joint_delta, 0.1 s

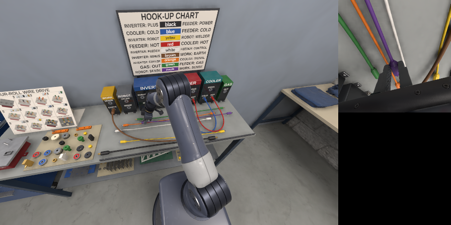R joints -19 53 75 27 50 -90, 549 248 55, -2 36 -93, -100 -3 1, 18. Torso joints 574. Base. Head -8 48. Camera 20 143 718, 66 -9 -74, -14 -99 0

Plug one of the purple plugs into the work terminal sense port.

R494479499512507575482 B500500500
